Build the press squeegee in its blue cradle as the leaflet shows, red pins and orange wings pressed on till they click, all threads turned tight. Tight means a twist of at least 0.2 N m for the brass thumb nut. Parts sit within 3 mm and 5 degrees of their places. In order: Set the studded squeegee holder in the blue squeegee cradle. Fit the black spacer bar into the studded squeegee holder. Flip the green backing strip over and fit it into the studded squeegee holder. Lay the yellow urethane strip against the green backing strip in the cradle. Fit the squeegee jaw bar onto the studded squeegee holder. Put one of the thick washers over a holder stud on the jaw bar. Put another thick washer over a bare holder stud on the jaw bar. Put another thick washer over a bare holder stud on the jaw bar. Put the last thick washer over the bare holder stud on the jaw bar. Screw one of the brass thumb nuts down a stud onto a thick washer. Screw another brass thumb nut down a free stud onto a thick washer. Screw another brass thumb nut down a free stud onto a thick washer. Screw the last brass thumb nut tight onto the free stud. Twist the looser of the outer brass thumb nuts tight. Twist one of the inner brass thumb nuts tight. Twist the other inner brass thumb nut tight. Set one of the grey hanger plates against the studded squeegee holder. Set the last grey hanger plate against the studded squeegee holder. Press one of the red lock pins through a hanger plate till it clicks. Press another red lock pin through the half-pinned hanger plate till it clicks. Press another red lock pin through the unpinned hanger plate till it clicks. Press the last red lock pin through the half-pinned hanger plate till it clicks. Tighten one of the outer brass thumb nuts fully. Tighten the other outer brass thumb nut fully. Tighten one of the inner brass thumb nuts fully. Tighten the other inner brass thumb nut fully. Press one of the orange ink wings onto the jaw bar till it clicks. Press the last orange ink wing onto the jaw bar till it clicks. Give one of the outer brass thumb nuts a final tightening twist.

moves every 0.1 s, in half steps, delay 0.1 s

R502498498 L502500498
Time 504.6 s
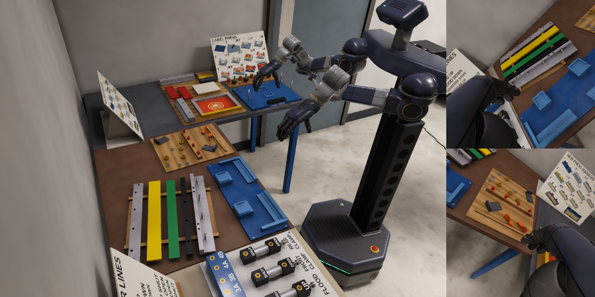C537 R555685627500600500403500476096t515488623i521606624m504606625r487607622l472604602e615681686 L565667498500600500597500524096t515512623i521394624m504394625r487393622l472396602e615655561

R502494498 L502494498
R502482498e498484500 L502482498e500484498
R502468498e500468500 L505468497e500468500
R504454499e498458500 L505456497e498458498
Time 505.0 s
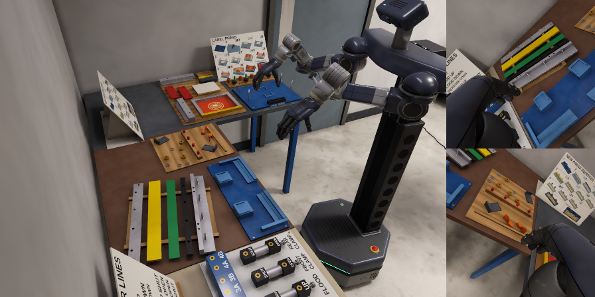C537 R555683627500600500403500476096t515488623i521606624m504606625r487607622l472604602e615679686 L564665498500600500597500524096t515512623i521394624m504394625r487393622l472396602e614654561

R505448497e494456499 L504450499e499456496
R503454496e495458497 L502454498e498460498
R502458498e498458500 L502458498e498460498
R502460498e500460500 L502460498e500462500
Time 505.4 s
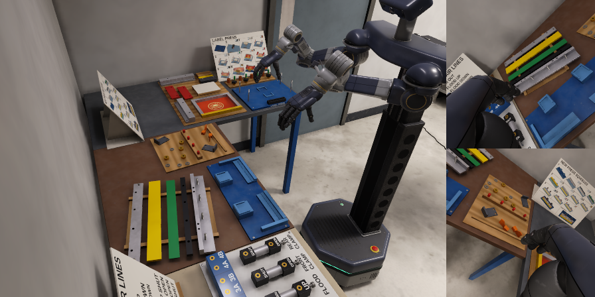C537 R555672627500600500403500476096t515488623i521606624m504606625r487607622l472604602e614670686 L565654498500600500597500524096t515512623i521394624m504394625r487393622l472396602e614644561

R502458498e498460498 L504460499e500460500
R504458499e498460498 L504460499e500460500
R504458499e500460500 L504460499e500460498
R504458499e500460500 L502460498e498460498
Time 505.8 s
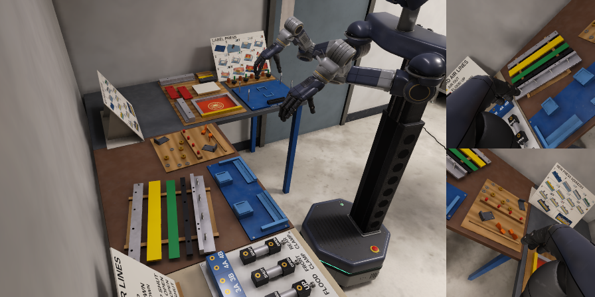C537 R555663627500600500403500476096t515488623i521606624m504606625r487607622l472604602e614661686 L565645498500600500597500524096t515512623i521394624m504394625r487393622l472396602e614635561

R502466498e502464498 L502466498e500464500
R502480498e504476499 L503480496e500476502
R502492498
hold
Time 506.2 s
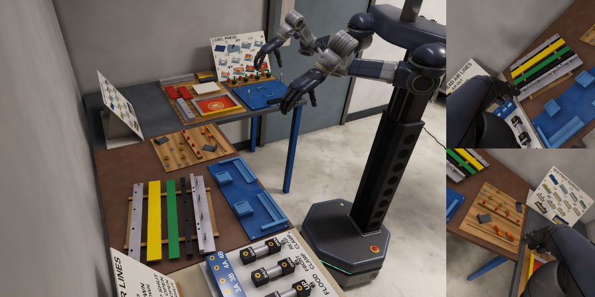C537 R555657627500600500403500476096t515488623i521606624m504606625r487607622l472604602e615653686 L565639498500600500597500524096t515512623i521394624m504394625r487393622l472396602e615628561

hold
hold
hold
L504498499 B501500501
B505499503
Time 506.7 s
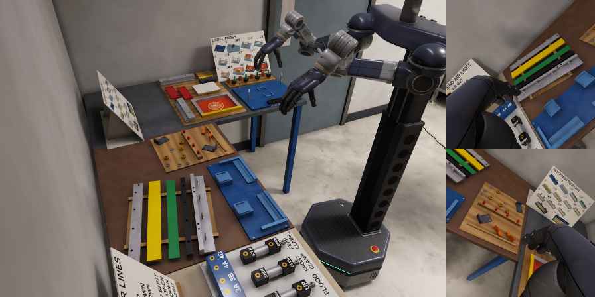C537 R555657627500600500403500476096t515488623i521606624m504606625r487607622l472604602e615653686 L565639498500600500597500524096t515512623i521394624m504394625r487393622l472396602e614628561

B510497507
B516495511
B522493515
B527491518
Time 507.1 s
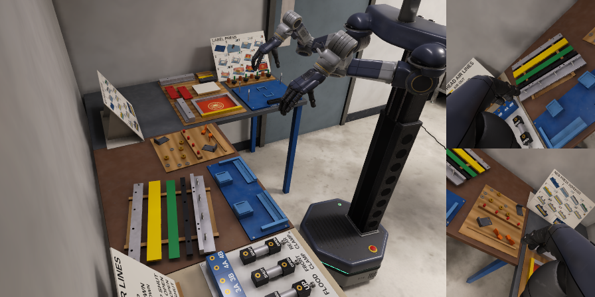C537 R551657625500600500403500474096t515488623i521606624m504606625r487607622l472604602e609653684 L563639496500600500597500526096t515512623i521394624m504394625r487393622l472396602e611628560

B532490522
B537490525
B541489527
B544487530
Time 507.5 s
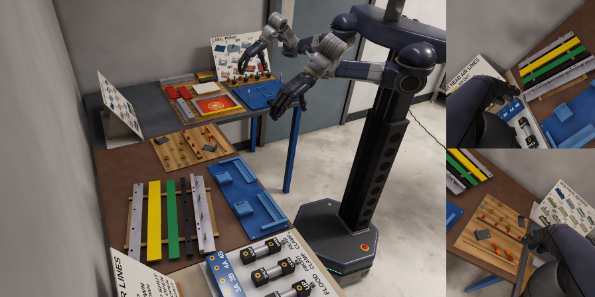C537 R533657616500600500405500468096t515488623i521606624m504606625r487607622l472604602e588653679 L554639489500600500595500532096t515512623i521394624m504394625r487393622l472396602e598628555

B548486533
B551486535
B553486536
B554485537
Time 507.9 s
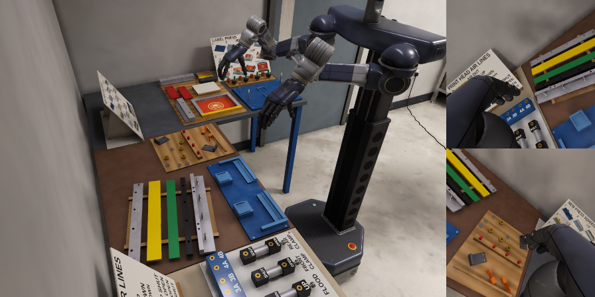C537 R509657601500600500409500459096t515488623i521606624m504606625r487607622l472604602e557653669 L542639476500600500591500541096t515512623i521394624m504394625r487393622l472396602e579628547

B556484537
B556484538
B556485538
B555485538
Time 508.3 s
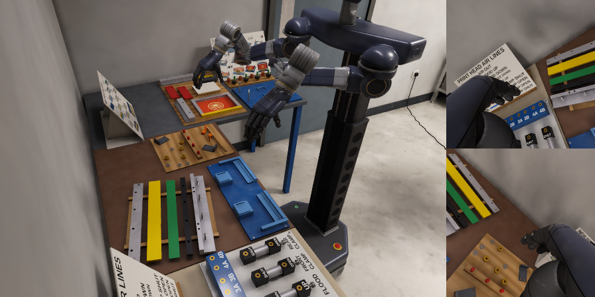C537 R482657580500600500414500448096t515488623i521606624m504606625r487607622l472604602e522653654 L529639460500600500586500552096t515512623i521394624m504394625r487393622l472396602e559628535

B554485536
B552485535
B550486534
B547487532
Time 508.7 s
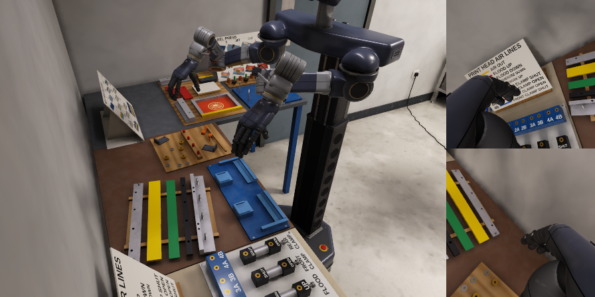C537 R459657557500600500421500439096t515488623i521606624m504606625r487607622l472604602e490653635 L519639443500600500579500561096t515512623i521394624m504394625r487393622l472396602e540628520

B543488529
B539489527
B535490524
B530491520
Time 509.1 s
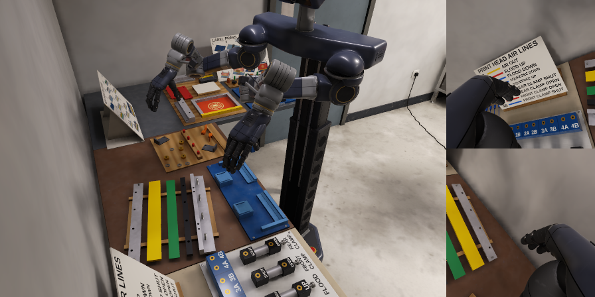C537 R442658536500600500427500432096t515488623i521606624m504606625r487607622l472604602e466653617 L512639428500600500573500568096t515512623i521394624m504394625r487393622l472396602e526628507

B525492517
B519494514
B514496510
B508497505
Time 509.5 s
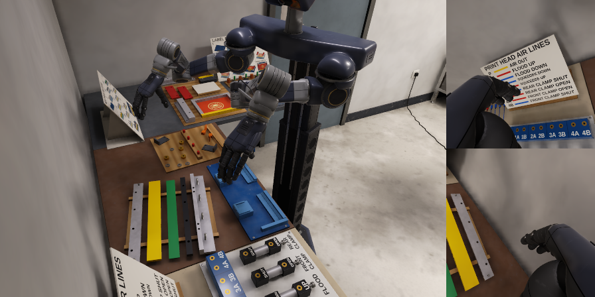C537 R433658523500600500431500428096t515488623i521606624m504606625r487607622l472604602e453653605 L509639419500600500569500572096t515512623i521394624m504394625r487393622l472396602e518628499

hold
hold
hold
hold
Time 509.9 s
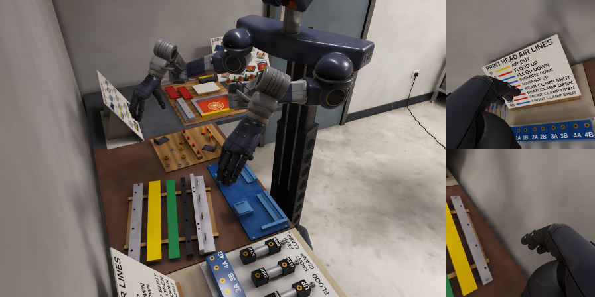C537 R431657521500600500431500427096t515488623i521606624m504606625r487607622l472604602e450653603 L509639418500600500569500573096t515512623i521394624m504394625r487393622l472396602e517628498

hold
hold
hold
hold
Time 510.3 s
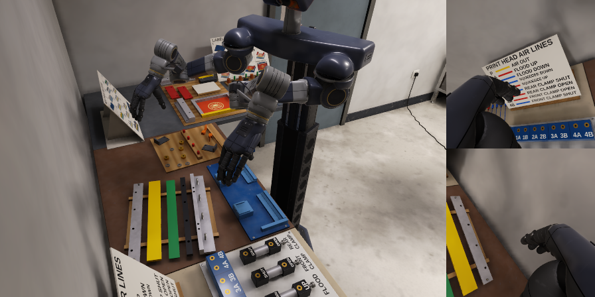C537 R431657521500600500431500428096t515488623i521606624m504606625r487607622l472604602e450653603 L509639418500600500569500573096t515512623i521394624m504394625r487393622l472396602e517628498

hold
E500503
E499521
E497551
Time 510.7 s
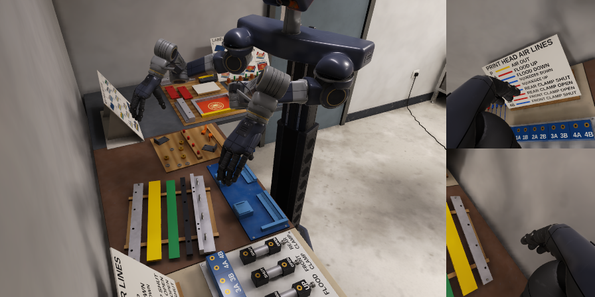C537 R431657521500600500431500427096t515488623i521606624m504606625r487607622l472604602e450653603 L509639418500600500569500573096t515512623i521394624m504394625r487393622l472396602e517628498

E495580
E494593
E495585
E497557
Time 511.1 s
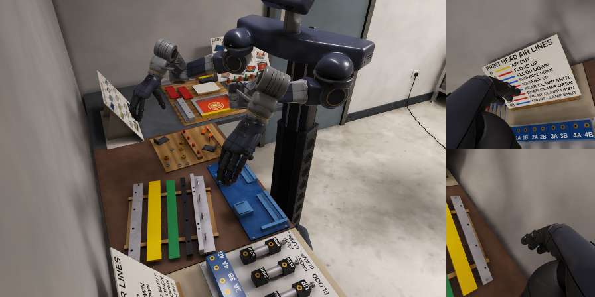C537 R431657521500600500431500427096t515488623i521606624m504606625r487607622l472604602e450653603 L509639418500600500569500573096t515512623i521394624m504394625r487393622l472396602e517628498

hold
hold
hold
hold
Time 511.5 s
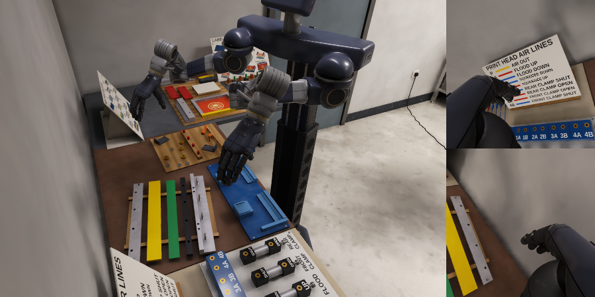C537 R431657521500600500431500427096t515488623i521606624m504606625r487607622l472604602e450653603 L509639418500600500569500573096t515512623i521394624m504394625r487393622l472396602e517628498

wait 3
Rr500499500
Ri501500500m501500500r500482501l500495503
Ri502500500r501452490l503467506
Rm502500500r502437461l507440489
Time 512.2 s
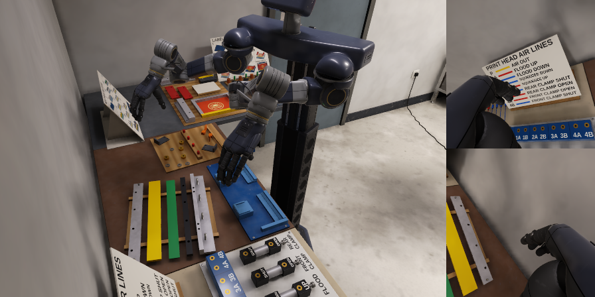C537 R431657521500600500431500427096t515488623i522605624m504606625r487596623l472601604e450653603 L509639418500600500569500573096t515512623i521394624m504394625r487393622l472396602e517628498

Ri502500500r502456449l507442460
Rr501482461l502470454
Rr501498480l500494469
Rl501502489
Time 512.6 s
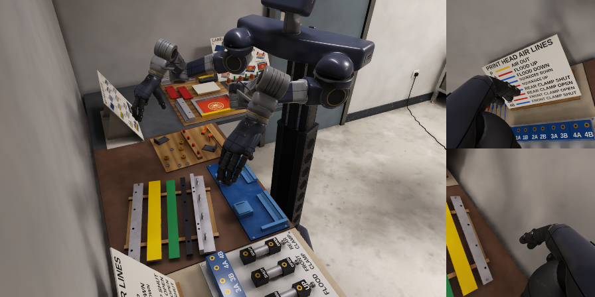C537 R431657521500600500431500428096t515488623i524605624m506606625r489541574l478537572e450653603 L509639418500600500569500573096t515512623i521394624m504394625r487393622l472396602e517628498

R504498498t500503501i500494501m500497500r500500495l501500496 L504500498
R508492494500492500500t500511501i500485501m500488500r500500498l501500498 L516496488500502500500
R515486489500482500500t500511501i500486501m500488500 L533492476500504500500
R525494482500468500500t500512500i500489500m500488500 L552500461500506500500
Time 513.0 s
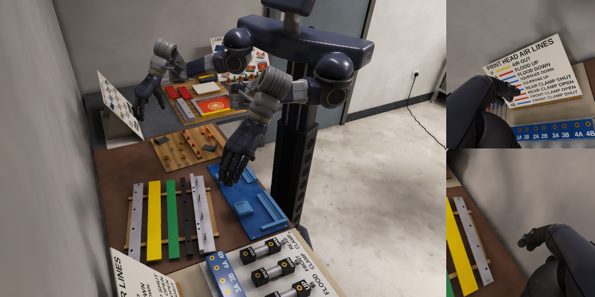C537 R432656521500600500434500425087t515495625i524594626m506599625r490540566l479539560e450653603 L511638416501600500570500572096t515512623i521394624m504394625r487393622l472396602e517627496

R534510474500456500500t500506500i500496500m500495500 L570514450500510500500
R540528468500446500500t500506500i500498500m500495500 L580526445501512501500e515494433
R541540464499442501500t500506500i500499500m500498500 L585532445501512501500e521490430
R542546465499440501500t501519500i499492500m500492500r500501498l500501498 L588536451500510500500
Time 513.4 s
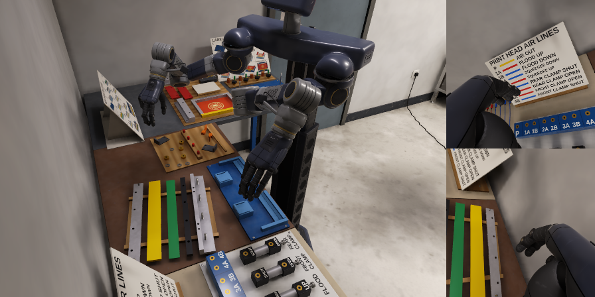C537 R439660514500600500465501406070t515504624i524588626m506590625r490540566l479539560e450656600 L525642405500600501575499566096t515512623i521394624m504394625r487393622l472396602e520625483

R542548468500440500500t500504500i500498500m500498500r500500499l500501500 L590538455500510500500
R541550467500440500500t500497500i500502500l500500501e505522480 L590540458500512500500
R542554465500440500500t499491500r500500501 L592542462499512501500e537494436
R541556467500440500500 L592544467499510501500e538486440
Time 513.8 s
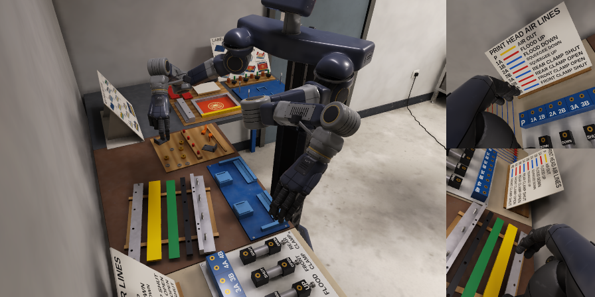C537 R447672507500600501510501401062t515510625i524586626m506587625r490540566l479539560e452662596 L545651395500600501580500560096t515512623i521394624m504394625r487393622l472396602e527626467

R541556467497440500500 L592542470499510499500e545496438
R542560465497440500500 L594546474499512499500e547492443
R544562467500440500500 L594548480500512500500e555492442
R541560467501440501500 L593544484500510500500e560502443
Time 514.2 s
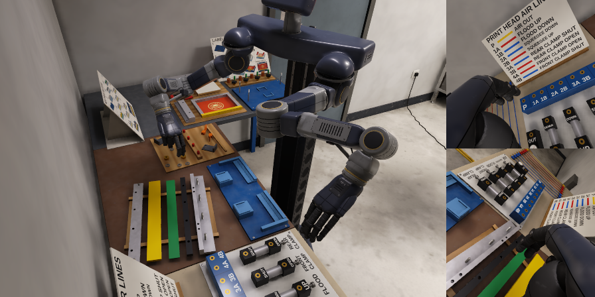C537 R456685499500600500553500415066t515506625i524588626m506588625r490540566l478539560e453666589 L565661389500600500585500552096t515512623i521394624m504394625r487393622l472396602e536624454

R540564468500440500500 L593550487501510499500e561502448
R538566467499440501500 L593550490500510500500e562502453
R541570467497440500500 L590552496500510500500e564522456
R541570467497440500500 L584552500499510499500e562530462
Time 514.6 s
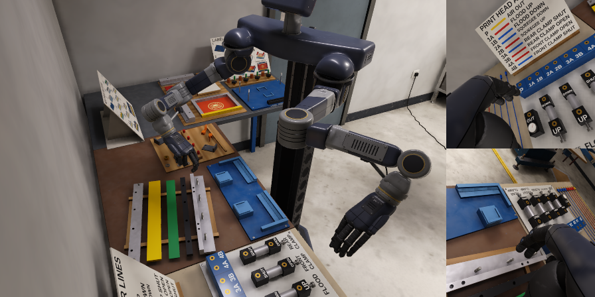C537 R465700491500600500585500448066t515506625i524588626m506588625r490540566l478539560e452667576 L585673386500600501589500546096t515512623i521394624m504394625r487393622l472396602e550623442

R540574468500440500500 L572550501499508499500
R540578468500440500500 L552542502500506500500
R538582467499442501500 L533532503
R533582473499450501500 L514518505
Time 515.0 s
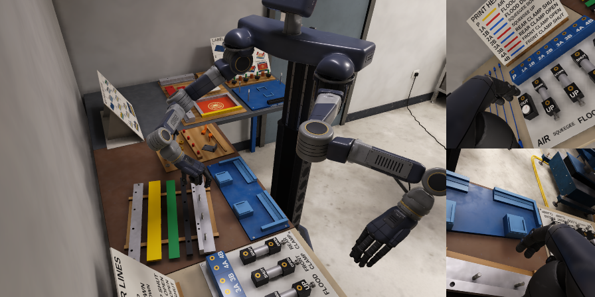C537 R474717483501600501600500491066t515506625i524588626m506588625r490540566l478539560e455668559 L599683385500600501591500540096t515512623i521394624m504394625r487393622l472396602e563630435

R525578482497460500500
R514564491497476500500e525500455 L499498504
R506546500e514500475
R500522503
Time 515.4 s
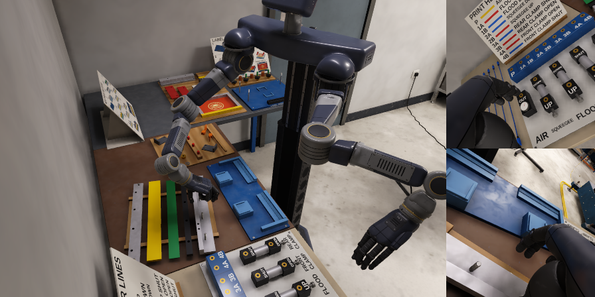C537 R479733479500600500599500517066t515506625i524588626m506588625r490540566l478539560e461668546 L600685385500600500591500541096t515512623i521394624m504394625r487393622l472396602e564631435

R499506504500500500500
hold
hold
hold
hold
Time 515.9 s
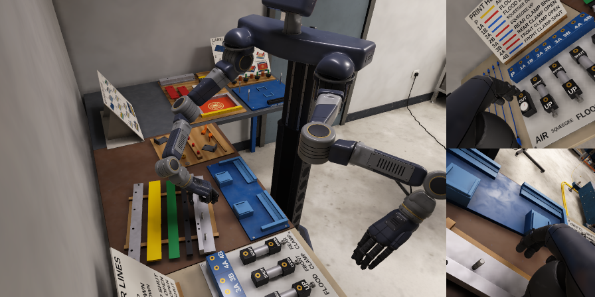C537 R479735479500600500599500517066t515506625i524588626m506588625r490540566l478539560e462668545 L600685386500600500591500541096t515512623i521394624m504394625r487393622l472396602e564631435

R502498504 L500496506
R500498506 L499494507
R500498506
hold
hold
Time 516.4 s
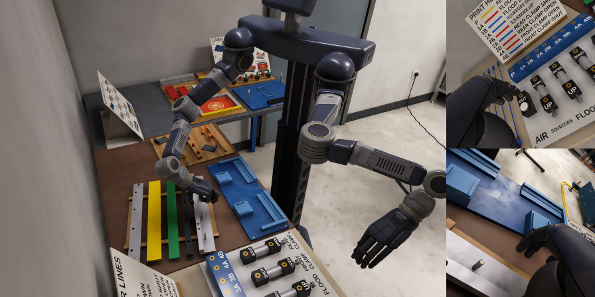C537 R479734479500600500599500517066t515506625i524588626m506588625r490540566l478539560e462668545 L600684386500600500591500541096t515512623i521394624m504394625r487393622l472396602e564631435

R497512503
R493526502
R493532502
R496532502
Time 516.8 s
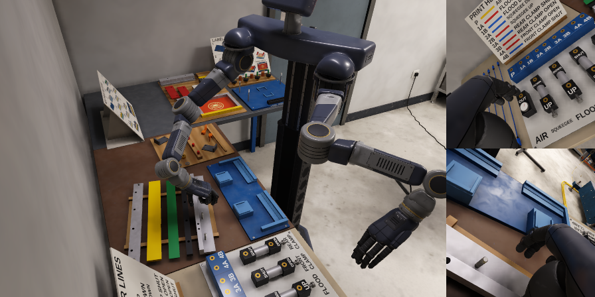C537 R478737479500600500599500517066t515506625i524588626m506588625r490540566l478539560e463669544 L600684386500600500591500541096t515512623i521394624m504394625r487393622l472396602e564631435

R497526503
R499520501499500501500
R500518503
R502518504
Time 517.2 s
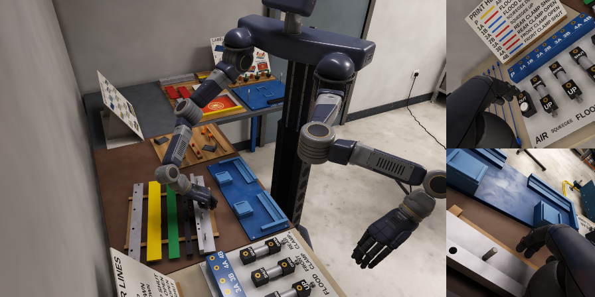C537 R477743479500600500599500517066t515506625i524588626m506588625r490540566l478539560e465670542 L600684386500600500591500541096t515512623i521394624m504394625r487393622l472396602e564631435

R500510503
hold
hold
Rt500503500i500497500m500496500
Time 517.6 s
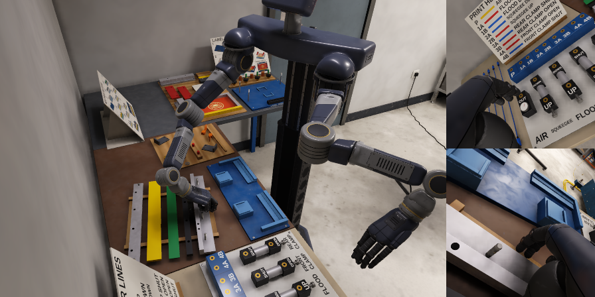C537 R477746479500600500599500517066t515506625i524588626m506588625r490540566l478539560e466671541 L600684386500600500591500541096t515512623i521394624m504394625r487393622l472396602e564631435

Rt500504500i500496500m500495500
Rm500495500
Rt500504500i500496500m500495500
Rt500504500i500496500m500495500
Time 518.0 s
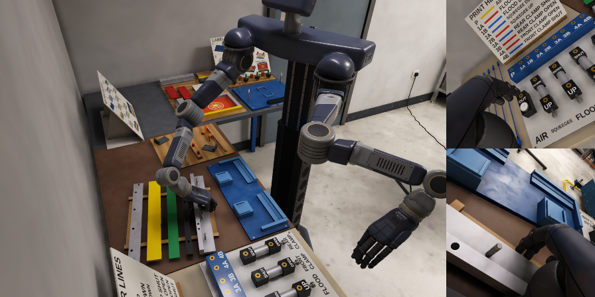C537 R477746479500600500599500517058t515510625i524584626m506582625r490540566l478539560e466671541 L600684386500600500591500541096t515512623i521394624m504394625r487393622l472396602e564631435

Ri500496500m501500500
Rt500499500i500499500
Rt501512499i500495500m500494499r500500499l500500498 L500498503
Rt502525496i499488499m499487497r500500497l501500497
Rt502535491i499483497m499482495
Rt502533492r500500497l501501497
Rt503535491i498481496m500481495r500500497
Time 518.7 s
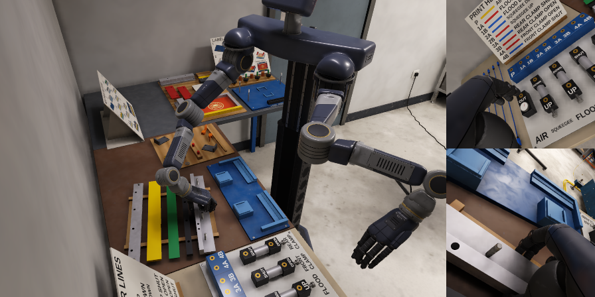C537 R477746479500600500599500517052t515514624i524581626m506581625r490540564l479539558e466671541 L600684386500600500591500541096t515512623i521394624m504394625r487393622l472396602e564631435

Ri498481497l501500498
Rr500500497l500500498
Rl500500498
R502496504
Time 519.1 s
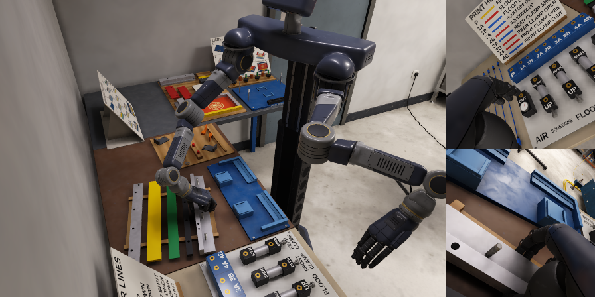C537 R477746479500600500599500517052t515514625i523580625m507580625r490540560l479540554e466671541 L600684386500600500591500541096t515512623i521394624m504394625r487393622l472396602e564631435

R502482504r500501497l500501498
R502466504
R509452508
R523444516499496499500t502535491r500501499l500501499
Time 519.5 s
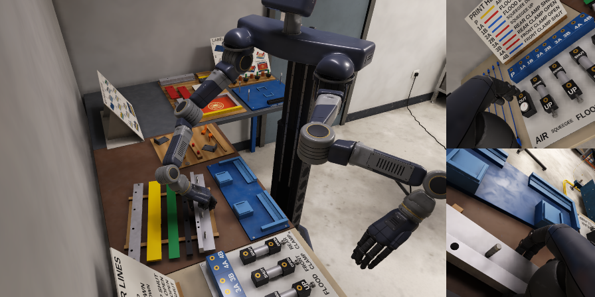C537 R477743479500600500599500517052t515513625i523580625m507580625r490541557l478541552e465671543 L600684386500600501591500541096t515512623i521394624m504394625r487393622l472396602e564631435

R548450530500492500500e484504532
R567460542500490500500e489512536
R579470550500490500500i499482497r499501499l500500499e498520538
R583476551500488500500e504522534
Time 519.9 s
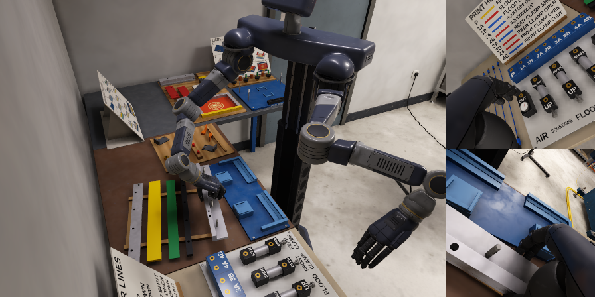C537 R488734486500600500597500522052t515513625i523580625m507580625r490542557l478542551e462672551 L600684386500600501591500541096t515512623i521394624m504394625r487393622l472396602e564631435

R586482551500488500500e508520527
R587484553500488500500e510520522
R587488553500488500500e514520518
R585494553500486500500e516522515
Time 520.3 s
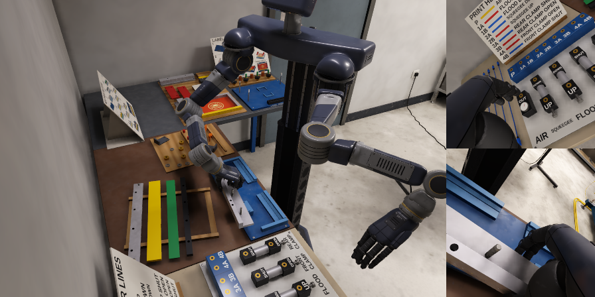C537 R507732497499600500595501531052t515513625i524580625m507580625r490542556l478542551e463677558 L600684386500600501591500541096t515512623i521394624m504394625r487393622l472396602e564631435

R577502549501488499500e517520511
R566510541501490499500e517518508
R541518526e514514505
R519524515e510508504
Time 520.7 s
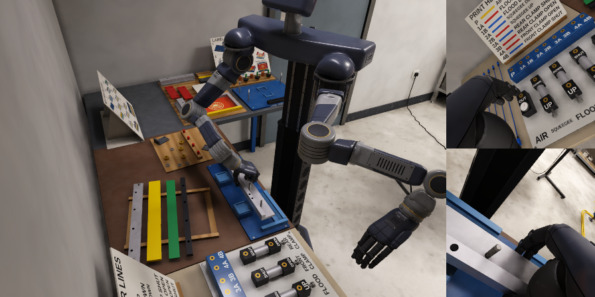C537 R523734506500600501592500539052t515513625i524580625m507580625r490542556l478542551e468682561 L600684386500600500591500541096t515512623i521394624m504394625r487393622l472396602e564631435

R506514505e504504501
R500500503e499500499
hold
hold
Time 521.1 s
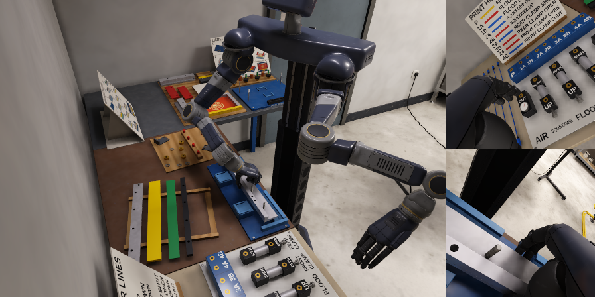C537 R524738507500600501592500539052t515513625i524580625m507580625r490542556l478542551e469684562 L600684386500600501591500541096t515512623i521394624m504394625r487393622l472396602e564631435

hold
R500498503499500501500
R499502504
R499506504499500501500
R499506504499502501500
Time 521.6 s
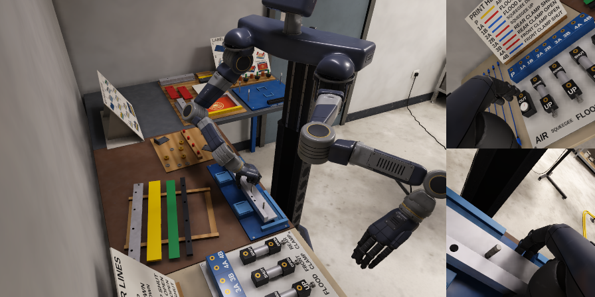C537 R524739507499600500592501539052t515513625i524580625m507580625r490542556l478542551e469684562 L600684386500600500591500541096t515512623i521394624m504394625r487393622l472396602e564631435

R500504503500502503500
R500504503
R500502500
R499498499
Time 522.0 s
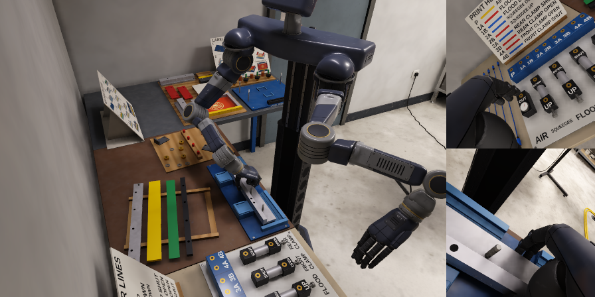C537 R524741507498600501592502538052t515513625i524580625m507580625r490542556l478542551e470685562 L600684386500600500591500541096t515512623i521394624m504394625r487393622l472396602e564631435

R499496499t504536491r500501500
R497496500
R499498501497500500500
R499502501496500499500
